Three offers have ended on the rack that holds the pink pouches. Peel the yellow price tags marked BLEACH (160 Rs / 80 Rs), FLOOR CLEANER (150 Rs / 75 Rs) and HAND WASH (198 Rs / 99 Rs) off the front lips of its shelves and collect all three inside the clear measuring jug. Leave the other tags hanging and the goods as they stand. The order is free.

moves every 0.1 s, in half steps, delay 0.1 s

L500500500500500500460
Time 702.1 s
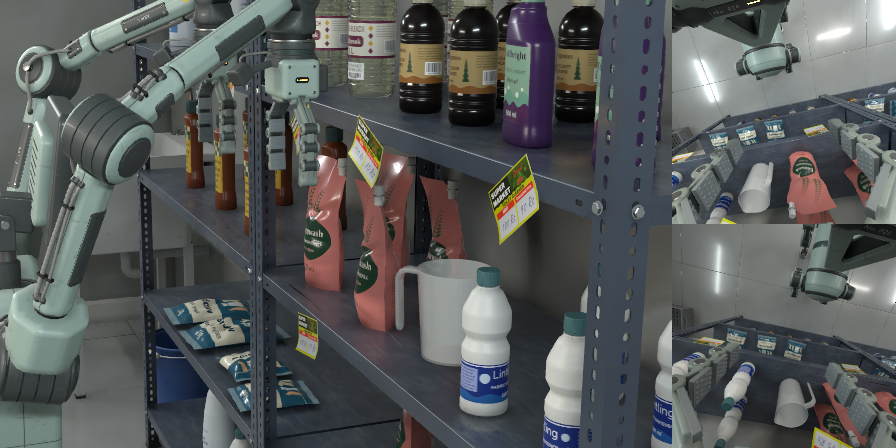C513 R491570628500600500463500593116e441549572 L459570691500600500463500593116e387545719

L502504501499500496460
L503508503497500489460e484504524
L507516504493502477460e472512554
L510524507490504465460e459524581
L515532511487504456460e452542604
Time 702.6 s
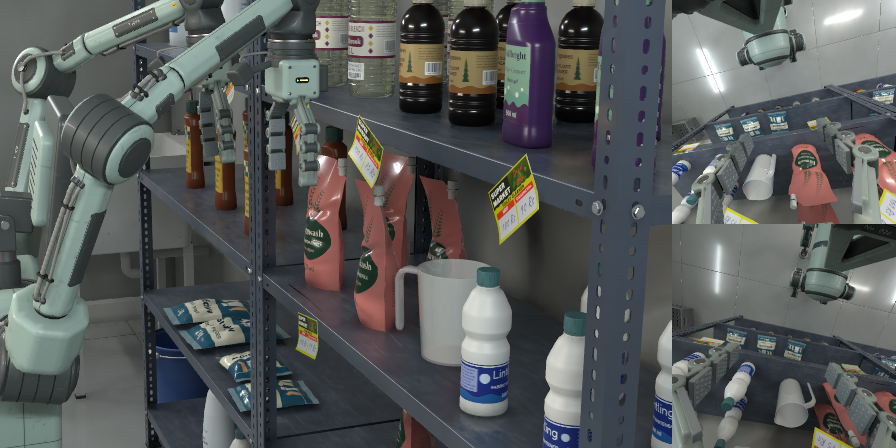C513 R492570628500600500463500593116e441549572 L460574692517599496465510593078e380548730

L518536510484504446460e453564621
L520536511483506442460e459582628
L522534509484508440460e467596622
L529528507484510440471e480604609
L534522505484512440500e488612595
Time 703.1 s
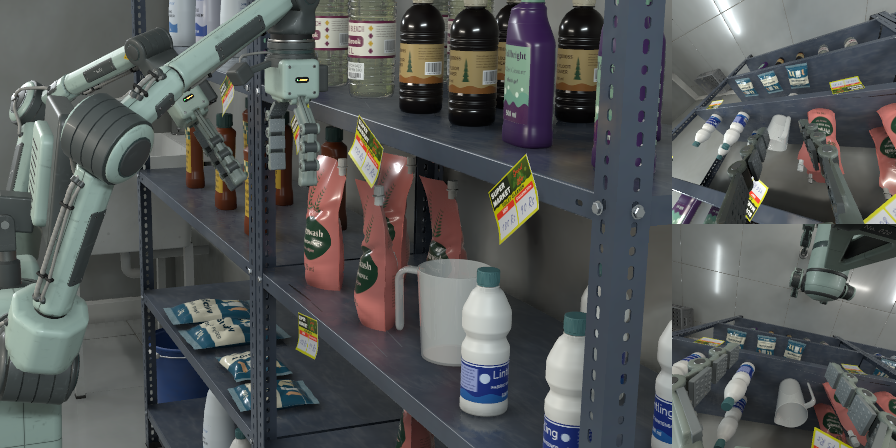C513 R491570628500600500463500593116e441549572 L466583695564574480484538591032e371570762

L539514504484514440500e486606575
L543510503485518441500
L546506500485520443500
L546504500485520443500
L546500500484524445500
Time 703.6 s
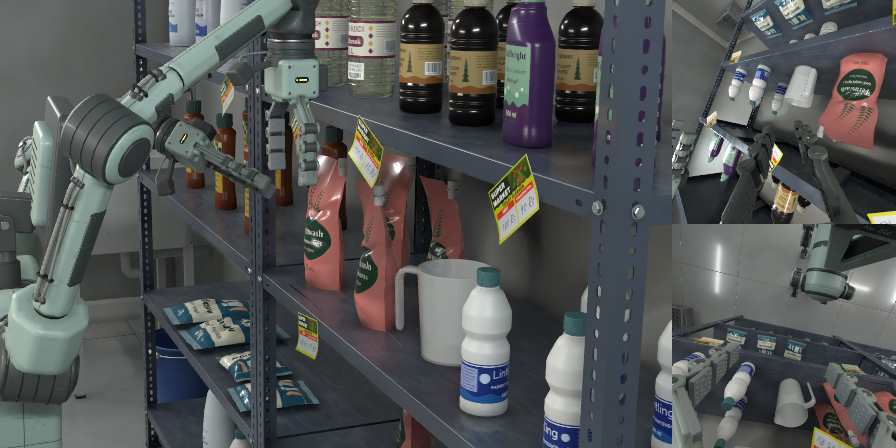C513 R491570628500600500463500593116e441549572 L478585695588526460524548584030e367594777

L546494500484528446500
L547492503483530448500
L549490503482534450500
L552488502483534455500
L554488501483530455500
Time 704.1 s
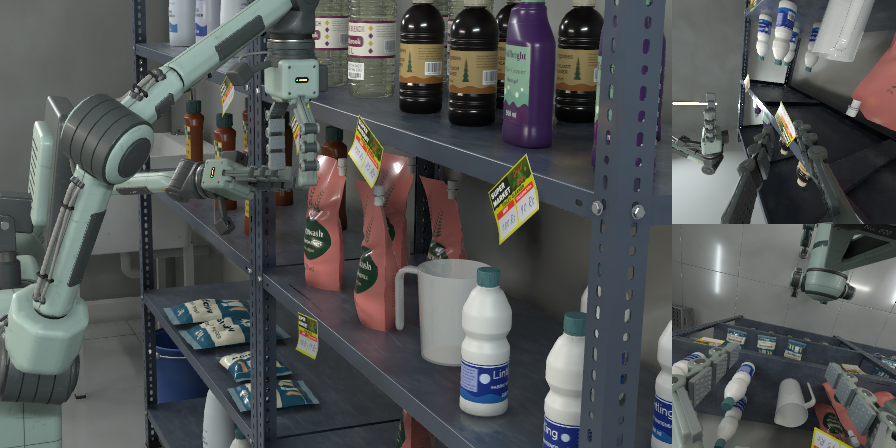C513 R491570628500600500463500593116e441549572 L491582695573478435567538563030e376609781

L552490500484520459500
L552494500486510466500
L545496498488500473500
L535500496490492484500
L521502499494492492500
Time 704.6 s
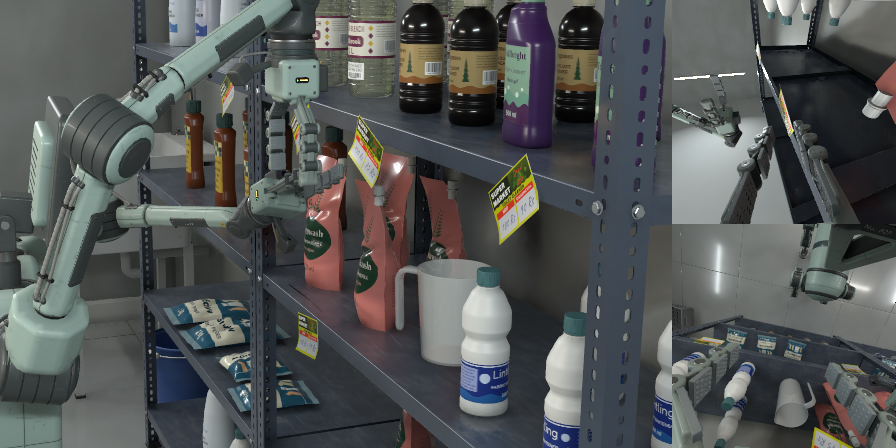C513 R492570628500600500463500593116e441549572 L503580694558452434581523554030e396621779

L508500501499496497500
hold
L500500500
hold
L506498496
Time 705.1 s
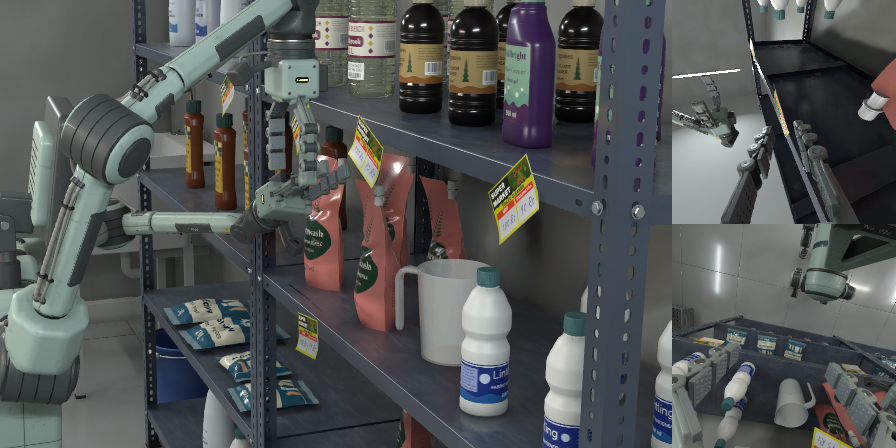C513 R491570628500600500463500593116e441549572 L504580694558451435580522555030e397622779

L512492489
L521486481
L527480475
L525480474500498500500
L519484481
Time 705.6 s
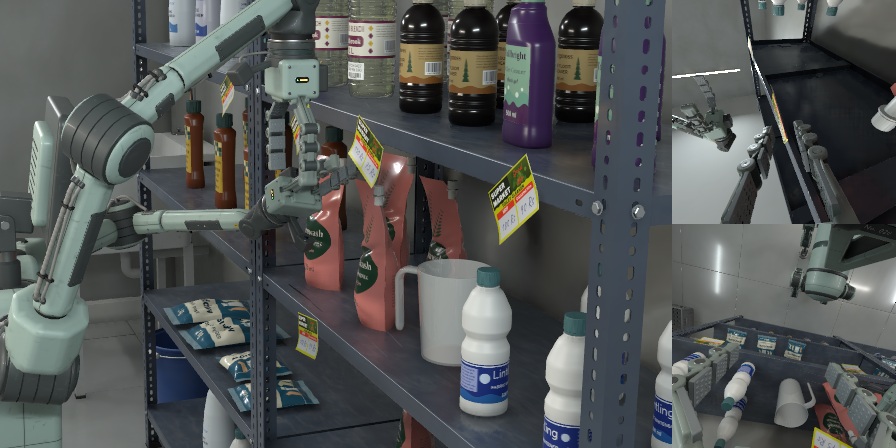C513 R492570628500600500463500593116e441549572 L509576689558451436580522555030e405622776

L510492489
hold
hold
L500500500500500500470
hold
hold
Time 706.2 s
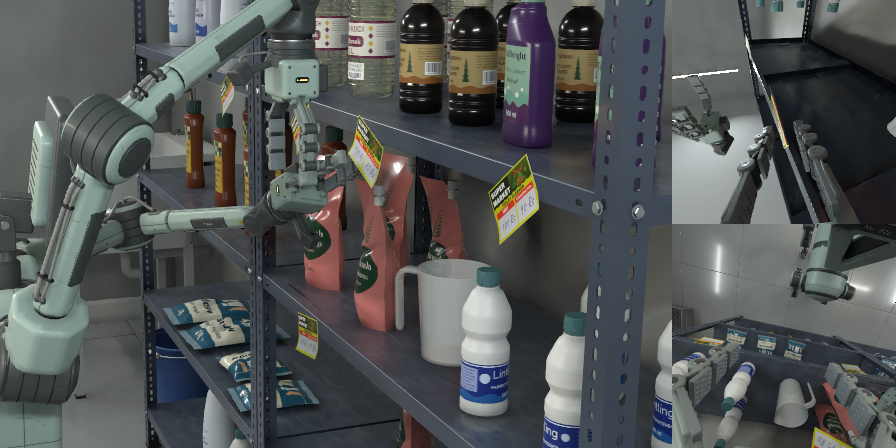C513 R491570628500600500463500593116e441549572 L511575688559451436580522556030e407622775

hold
hold
hold
hold
hold
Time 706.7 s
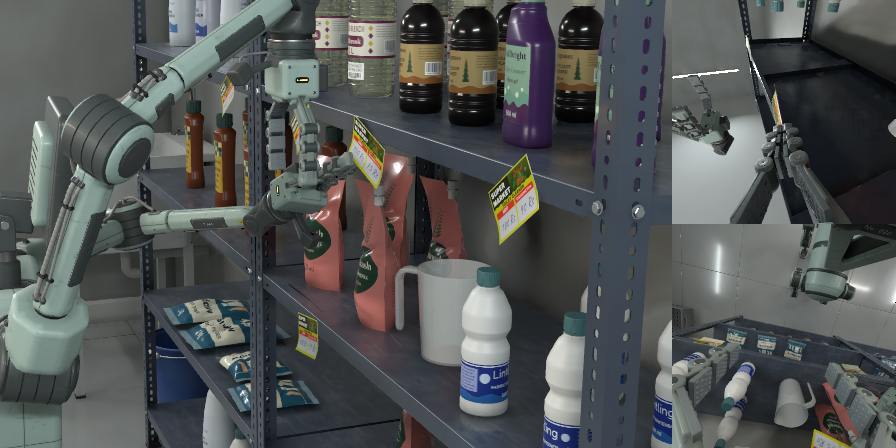C513 R491570628500600500463500593116e441549572 L511575687558451436580522556000e407622775

L494502498
L487502496
L477502495
L469504492502500501500
L467508491507498504500
L471512491516494509500
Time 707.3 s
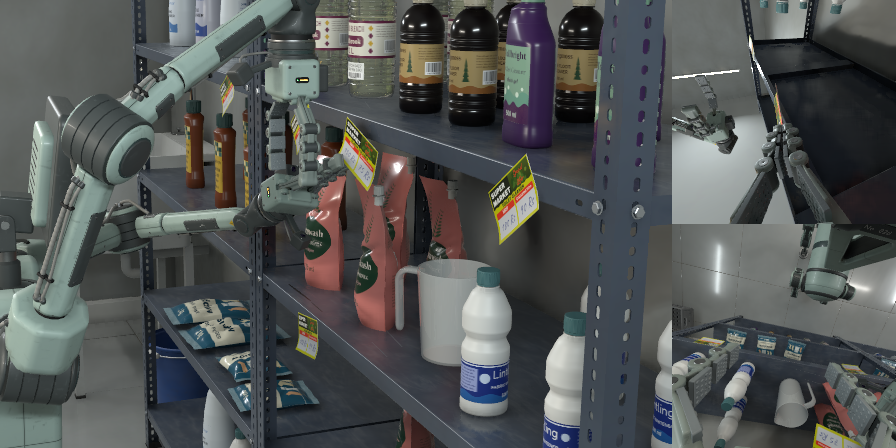C513 R492570628500600500463500593116e441549572 L505576686559452435579522556000e403624777

L485518489529490516500
L495522490538488519500
L504524493541482524500
L506524494540476527500e489448494
L506524494533470529500e507464490
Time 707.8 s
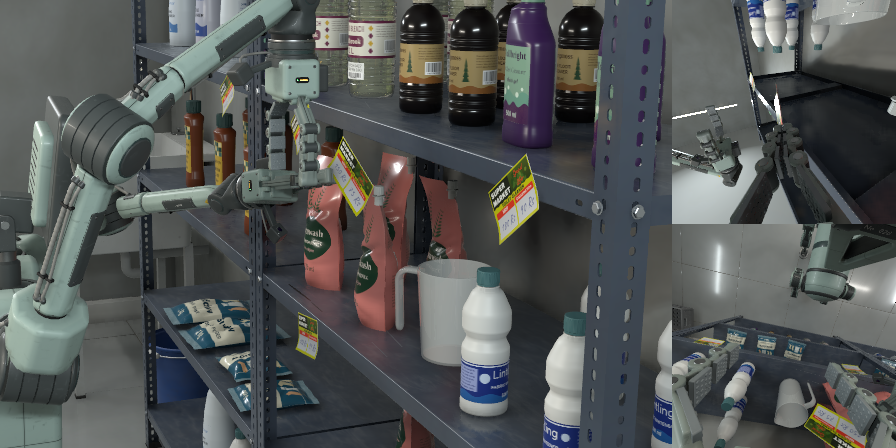C513 R491570628500600500463500593116e441549572 L503582684573484434568516572000e396612778

L506520496526464531500
L506518494518456529500
L505516491515452524500
L508516488514448515500
L509518484515448507500
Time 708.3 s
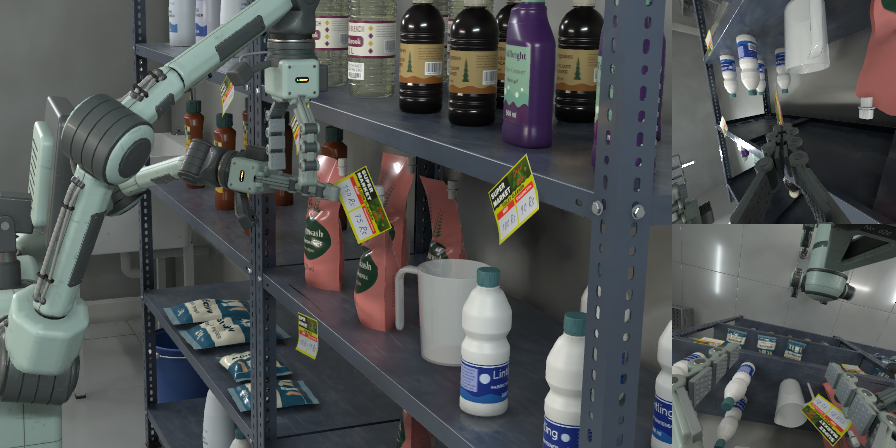C513 R491570628500600500463500593116e441549572 L504587682593516467531512594000e406599770

L511518480515452500500e564430432
L511518480514460496500e554434429
L507514483512470495500
L506510489507482498500
L503504497504492499500
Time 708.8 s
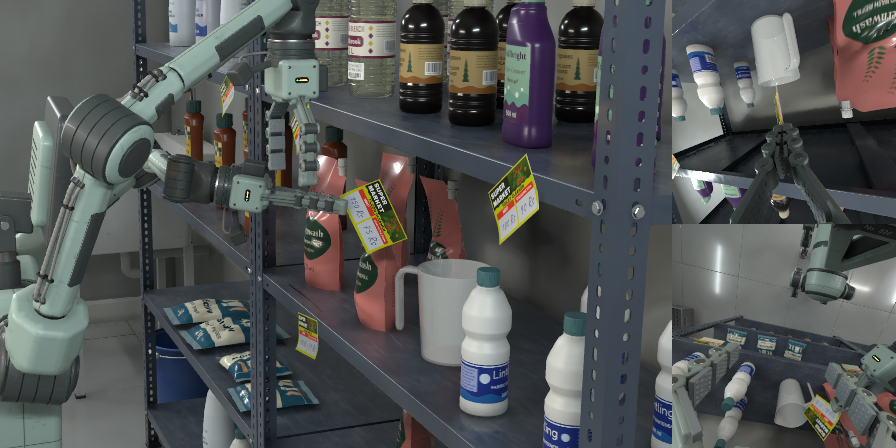C513 R492570628500600500463500593116e441549572 L507591677599516505495501600000e419585754

hold
L500500500500500500500
hold
L503500499
L513500500499500502500
L525500502501500504500
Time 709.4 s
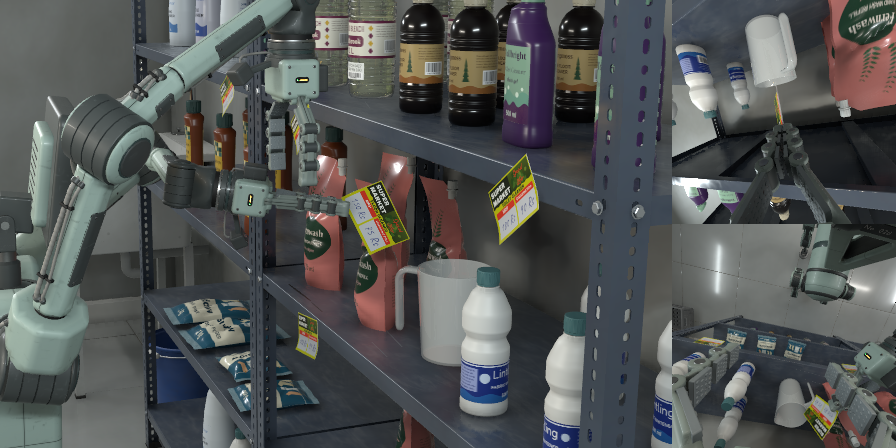C513 R491570628500600500463500593116e441549572 L508591677598516507493500600000e420585753

L546500502500500506500
L564498504499500510500
L580496505500500513500
L591496506499500516500
L586506507498502520500
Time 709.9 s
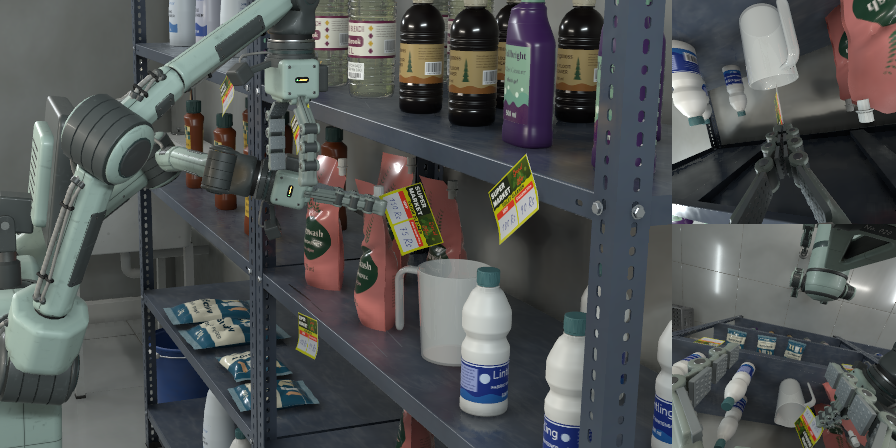C513 R491570628500600500463500593116e441549572 L524590678596525508492499600000e425586749

L576518506497502522500
L560536504497500528500
L546550502498500533500
L531558502499500535500
L520560502499500535500
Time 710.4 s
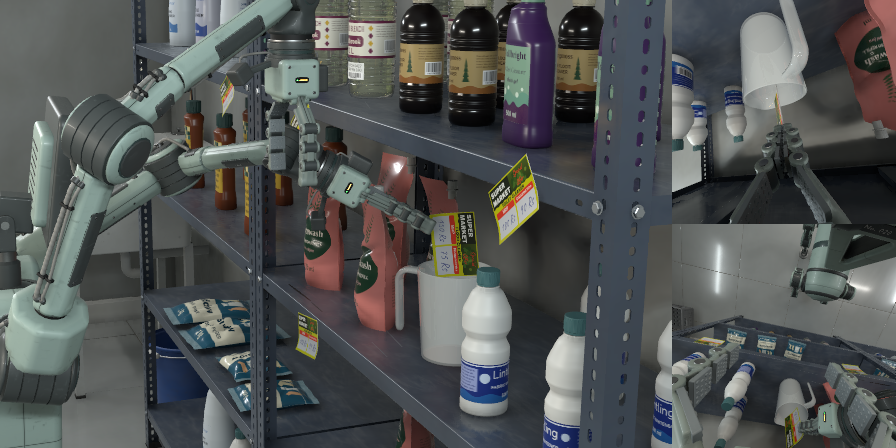C513 R491570628500600500463500593116e441549572 L542600679584553506493500600000e436588738

L512554502497500528500
L506542500497500522500
L502530501499500516500
L502518501501500511510
L502508501
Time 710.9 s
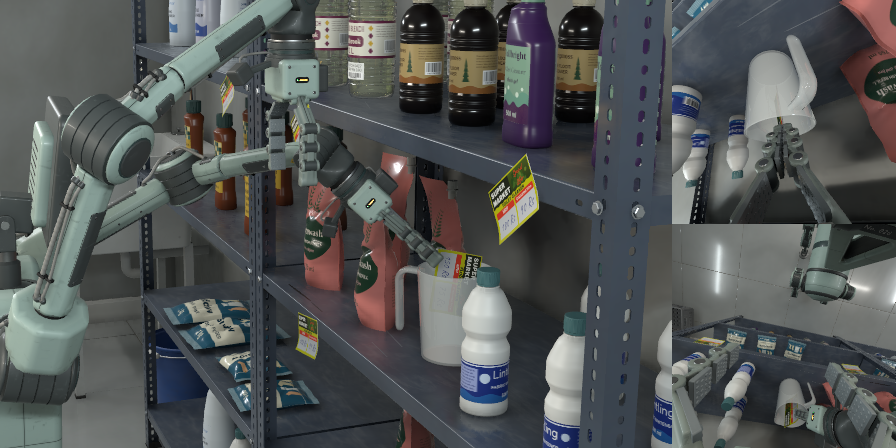C513 R491570628500600500463500593116e441549572 L544611680572569505493500600000e440591733

hold
hold
L500500500
hold
hold
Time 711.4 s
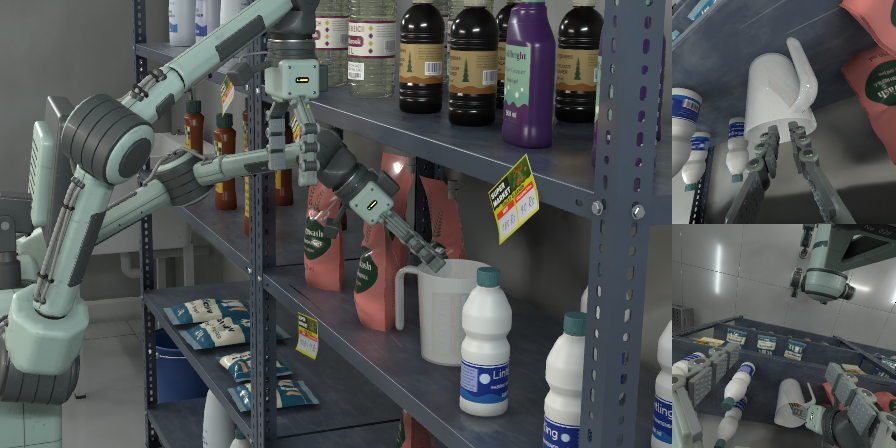C513 R491570628500600500463500593116e441549572 L544611680572569505493500600016e440591733

hold
L492494499499500496500
L480486498502500488514
L459478497501500477500
L439472495502500469500
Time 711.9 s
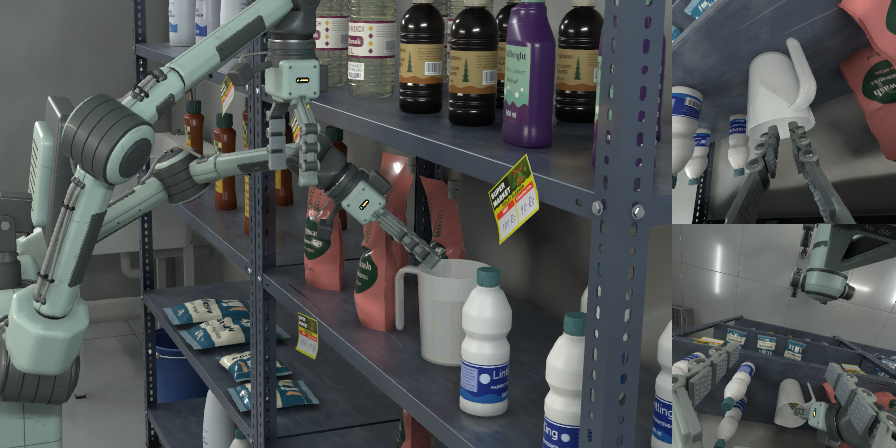C513 R492570628500600500463500593116e441549572 L539609679578562506493500600016e436589738

L416468492502500461500
L401468489500502456500
L403474496496508455500
L414480506491516457500
L435490519483526463500
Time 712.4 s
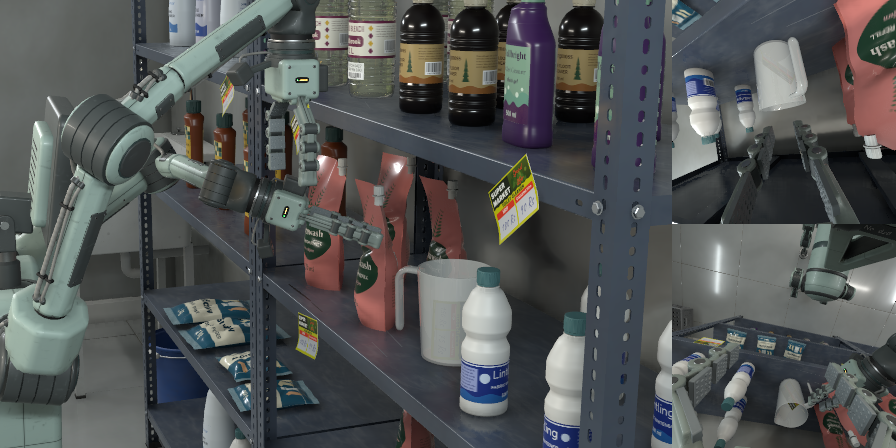C513 R491570628500600500463500593116e441549572 L514601678597525499500504600030e421591756

L452494531477534467500
L466494541472542470500
L473496546471546472500
L478498543474542475500
L482500536479534481500
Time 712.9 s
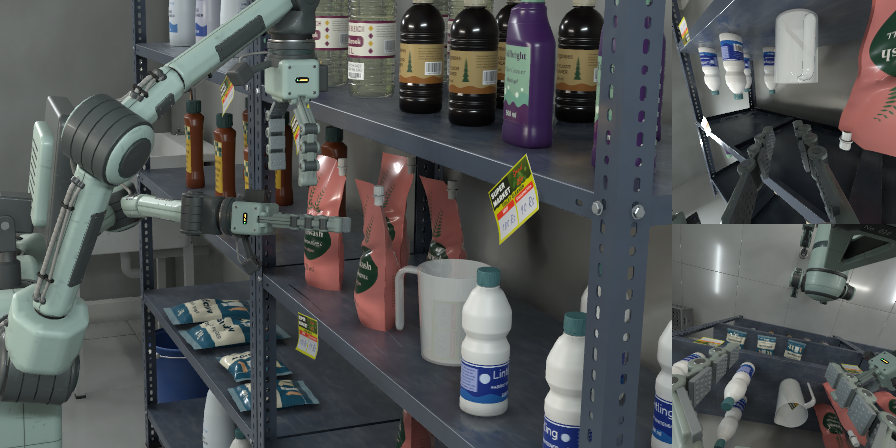C513 R491570628500600500463500593116e441549572 L504600688592493461539523589030e397618778

L483500532480530483500
L484498531478524483500
L487498534478516483500
L487498534478510483500
L486498536476508484500
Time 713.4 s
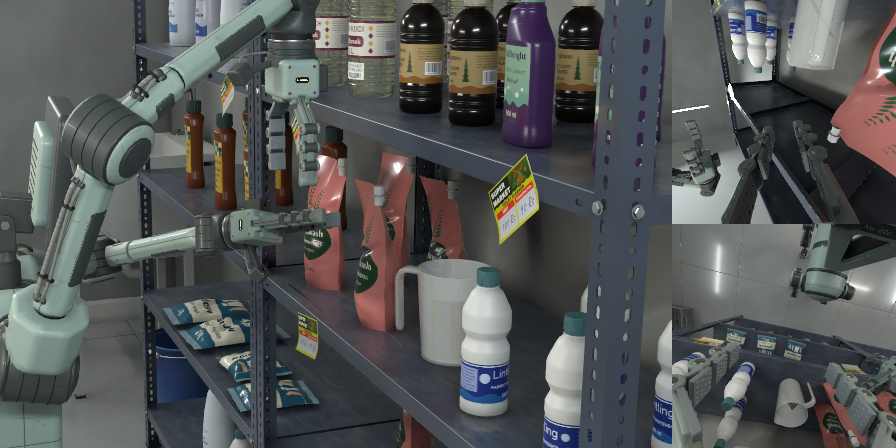C513 R491570628500600500463500593116e441549572 L500599696580471447560530574030e389646779

L487498540469504484500
L486496544466498483500
L485496548464494482500
L480494555456492480500
L479494567445490476500
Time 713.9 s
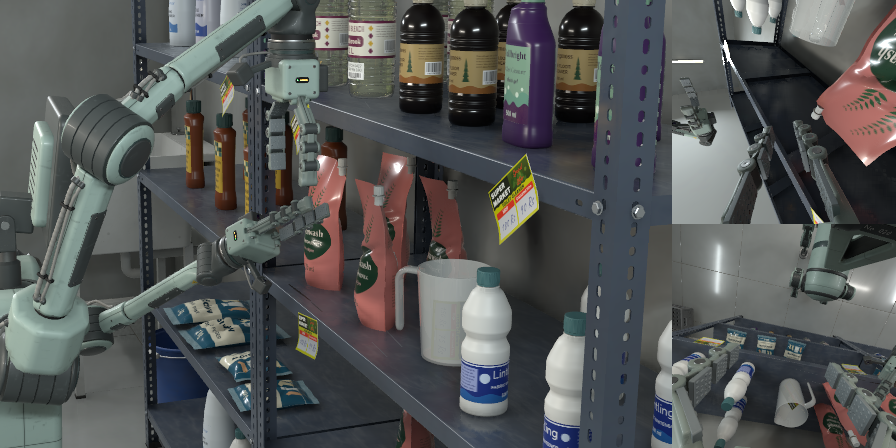C513 R491570628500600500463500593116e441549572 L494598708573444461566542563030e387681763

L475496576442490471500
L475496578444492465500e519604349
L474492576448498460500e523560388
L475490576449502456500e530528428
L477492570453504456500e537510457
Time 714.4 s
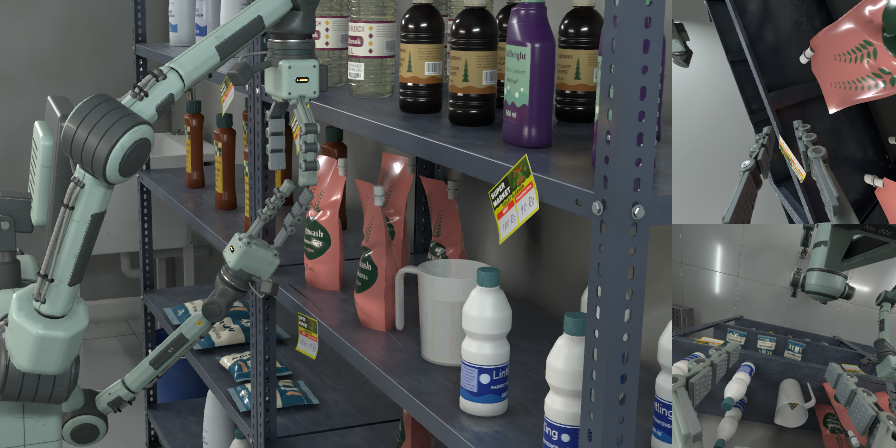C513 R491570628500600500463500593116e441549572 L487596729549413499579544542030e392704732

L482492568458506459500
L490490556471508467500
L499490542482508477500
L507494525491508489500
L511496512501506498500
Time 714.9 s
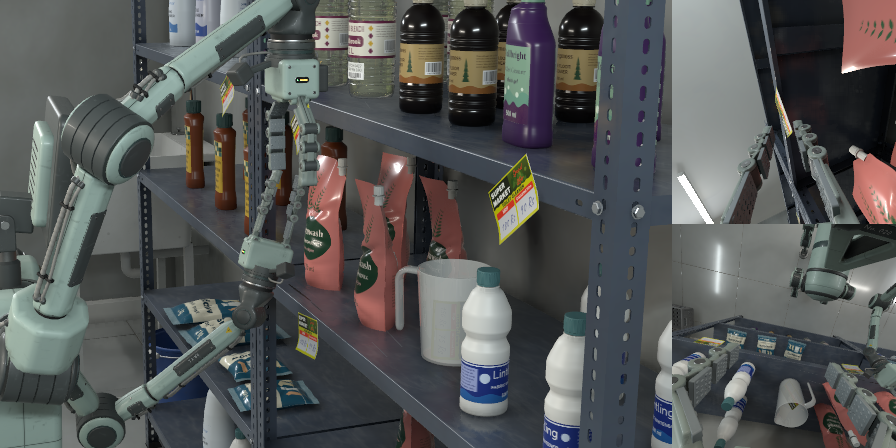C513 R491570628500600500463500593116e441549572 L484594742525405518591530527030e400702730

hold
L504500501
L502500501499502502500
hold
L500500500500500500500
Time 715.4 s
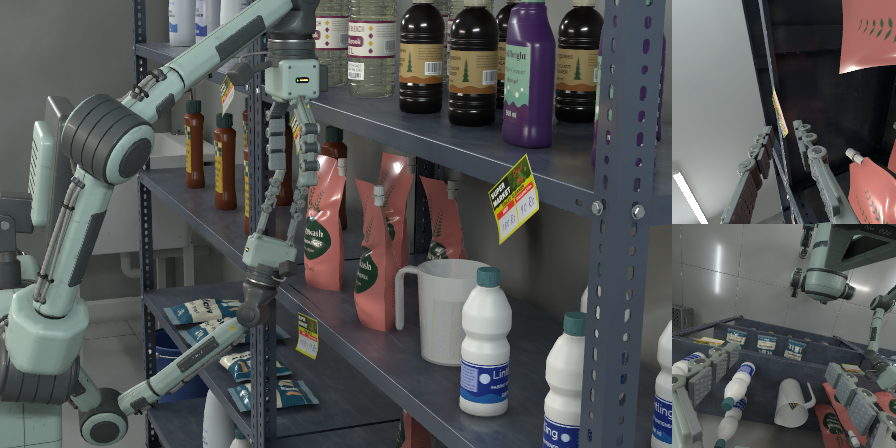C513 R491570628500600500463500593116e441549572 L485594743526405516592530526030e400701732

hold
L500498500
L501490503
L505478504
L509466505
L512458508
L510464507
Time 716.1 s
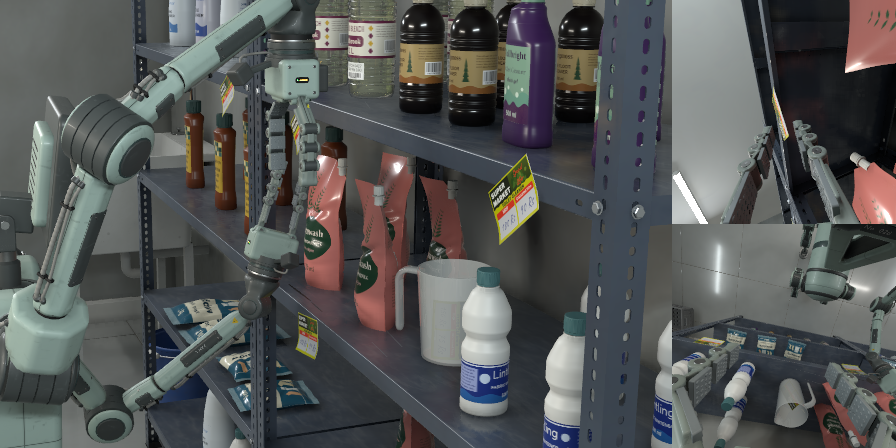C513 R491570628500600500463500593116e441549572 L487589743526405516592530526030e404700732

L507474504500500500500
L504486501
L502496501
hold
L500500500500500500470
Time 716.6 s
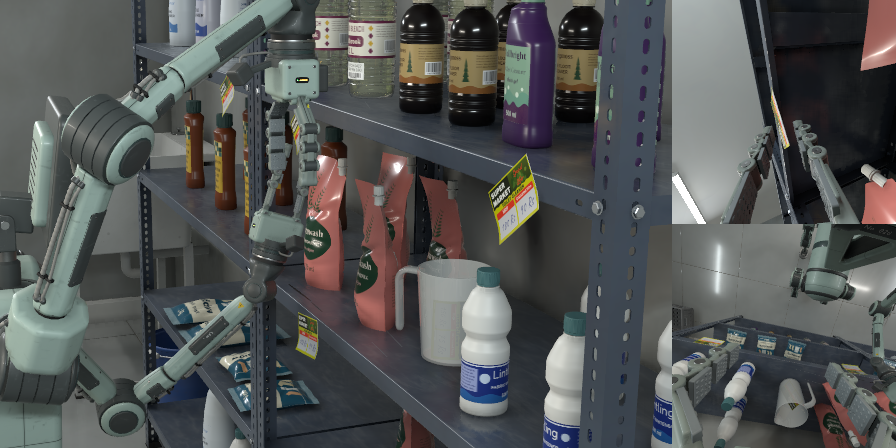C513 R491570628500600500463500593116e441549572 L488583745526405516592530526030e408697733

L500500500
hold
hold
hold
hold
hold
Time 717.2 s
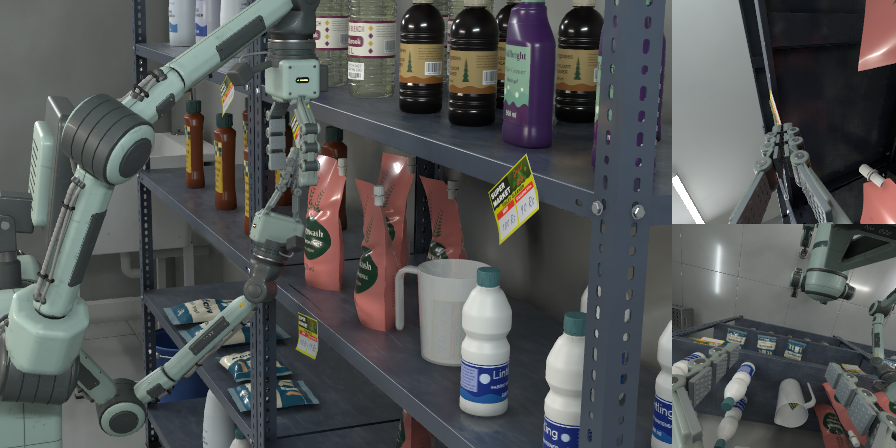C513 R492570628500600500463500593116e441549572 L488583745526405516592529526000e408697733

hold
hold
hold
L495502496
L487502494500500500500
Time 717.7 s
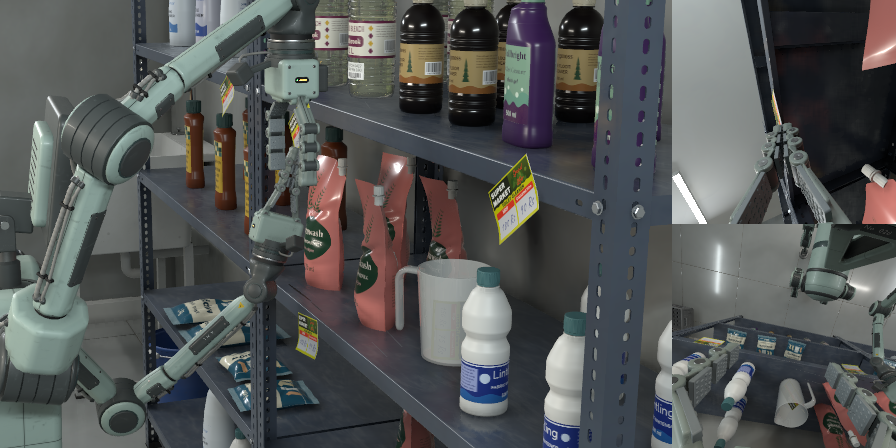C513 R491570628500600500463500593116e441549572 L488583744525405516592529526000e408697733

L478504489
L469506484503498503500
L471508474510498509500
L478506464518498516500
L492504453528498524500
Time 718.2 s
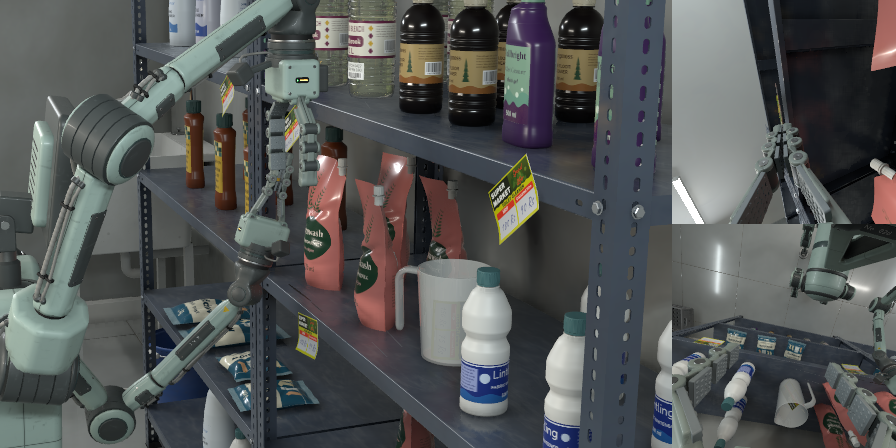C513 R491570628500600500463500593116e441549572 L482585739531406512590533529000e400701733

L505502445538498531500
L515504440545496537500
L521504435547494543500
L524504432547494543500
L525504428547494543500
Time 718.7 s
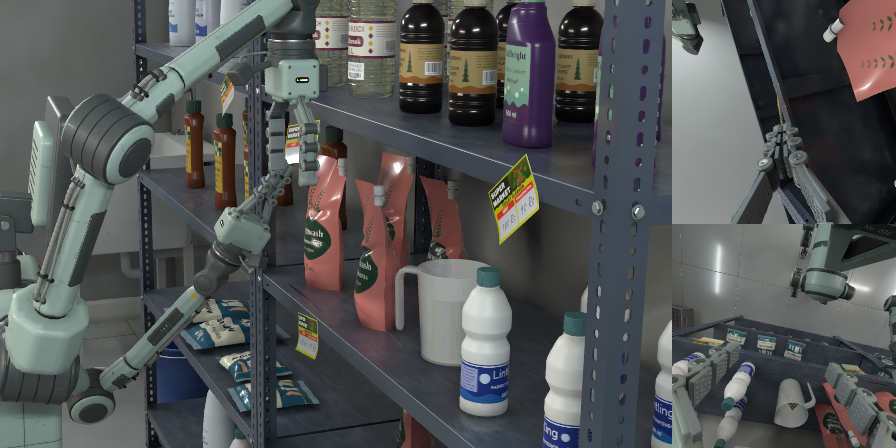C513 R491570628500600500463500593116e441549572 L484585723560423481575547547000e390693750

L526504426547492544500
L526504424547490544500e542418558
L529504423547486544500
L531506424547482543500
L532508426546476540500
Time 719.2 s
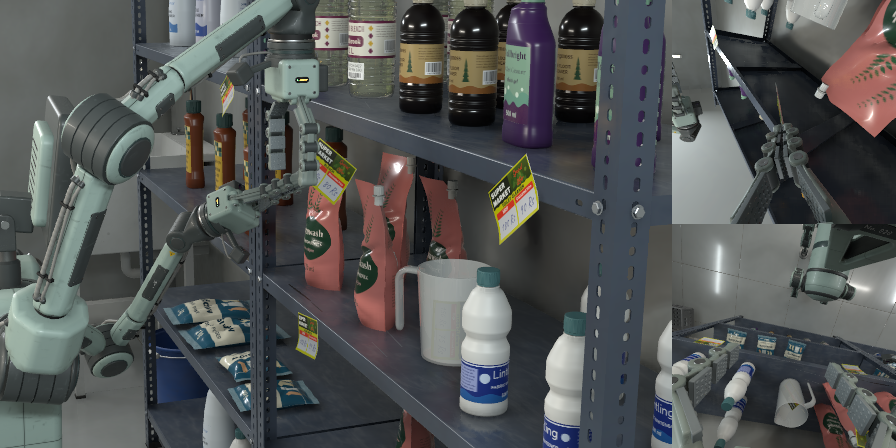C513 R491570628500600500463500593116e441549572 L492587703587466464548546575000e405672763

L536508428545470536500
L539508431547464532500
L539508433548462528500
L535508438543464524500
L530506447536468520500e575388436
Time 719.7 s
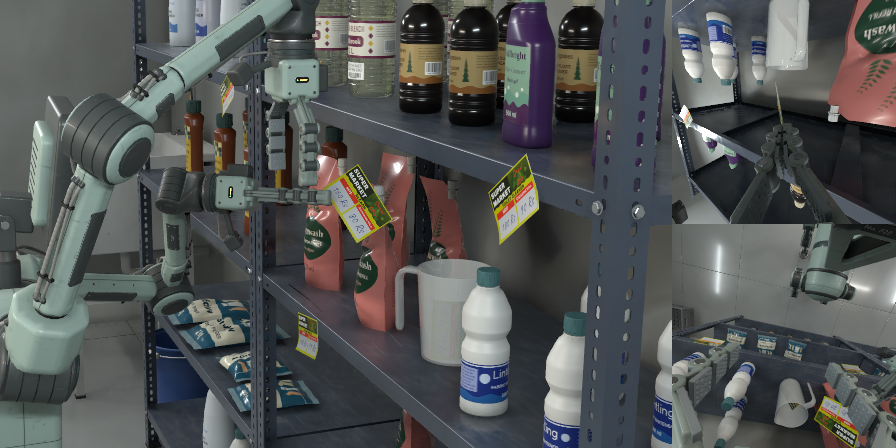C513 R491570628500600500463500593116e441549572 L502590684599506489510517598000e435638753

Re500500500 L520504462527476513500e541402457
L512502476516486509500e515422480
L506500489507494504500e505460491
Le501488498
hold
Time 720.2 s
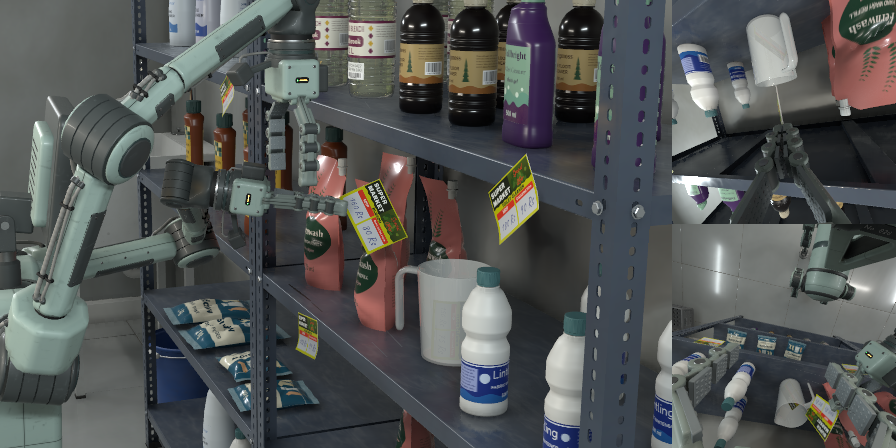C513 R491570628500600500463500593116e441549572 L506591677599515507493500600000e441622747

hold
L513500500499500502500e497490503
L527498500501500504500e495478503
L546496502500500506500e497478501
L563496506499500510500e502480494
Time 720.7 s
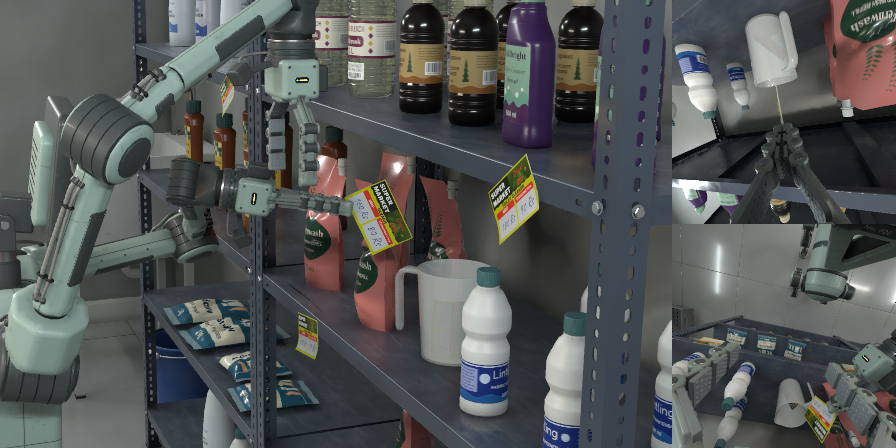C513 R491570628500600500463500593116e441549572 L511590677598518508492499600000e440618747

L580496507498502512500e510486482
L591500506500502515500e517494474
L587508505498502518500e522492465
L578520506498500525500
L561534505497500528500
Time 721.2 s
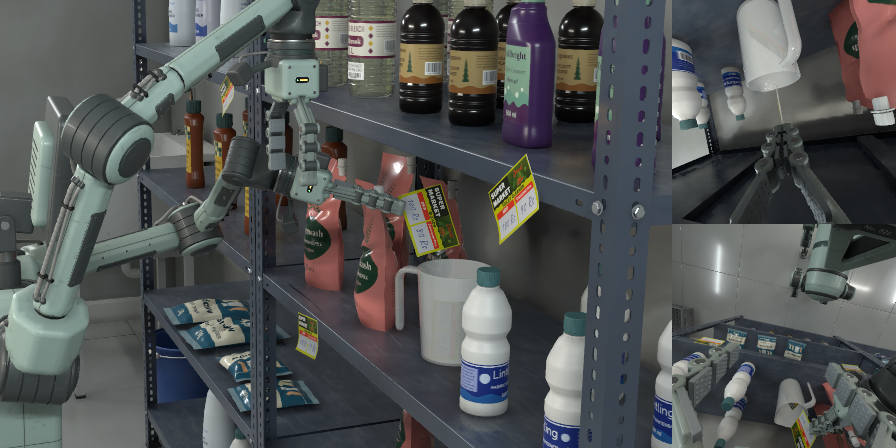C513 R491570628500600500463500593116e441549572 L533591679594533507493500600000e445614739

L546548502498500533500
L531558502497500535500
L519562500497502535500
L513554500498500531500
L506544500498500525500e512506476
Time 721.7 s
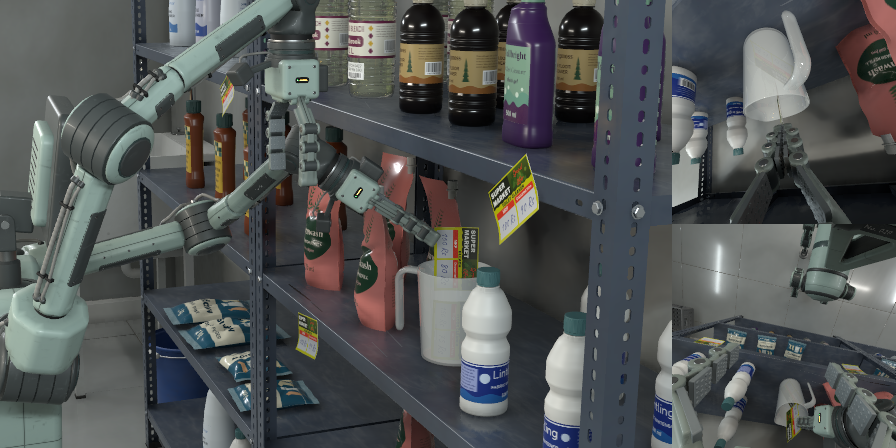C513 R491570628500600500463500593116e441549572 L543605680579561505493500600000e449613731

L503530499499500516500
L502520501499500510510
hold
L500502500
hold
